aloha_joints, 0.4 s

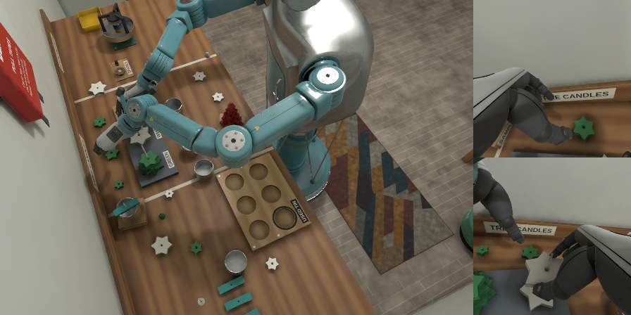R joints 90 5 -80 73 39 -69 99, 659 66 111, 14 43 -89, 95 -31 0, 34, tips 15 12 124, 15 78 125, 7 45 63. L joints 93 25 -81 71 44 -66 98, 737 150 123, 27 -36 -89, -80 -60 0, 38, tips 15 -10 124, 15 -83 125, 6 -44 74. Torso joints 222. Base. Camera 471 776 1017, -11 -48 -87, -97 23 0
[1.624, 0.444, -1.405, 1.241, 0.770, -1.149, 1.704, 0.40, 0.015, -0.010, 0.124, 0.015, -0.083, 0.125, 0.006, -0.044, 0.074, 1.563, 0.093, -1.390, 1.272, 0.679, -1.206, 1.723, 0.35, 0.015, 0.012, 0.124, 0.015, 0.078, 0.125, 0.007, 0.045, 0.063, 0.222, 0.000, 0.000, 0.000]

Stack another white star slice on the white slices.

[1.623, 0.444, -1.405, 1.241, 0.770, -1.148, 1.704, 0.40, 0.015, -0.009, 0.124, 0.016, -0.083, 0.125, 0.006, -0.043, 0.073, 1.470, 0.078, -1.451, 1.210, 0.595, -1.100, 1.767, 0.20, 0.016, 0.024, 0.123, 0.016, 0.066, 0.123, 0.007, 0.045, 0.063, 0.223, 0.000, 0.000, 0.000]
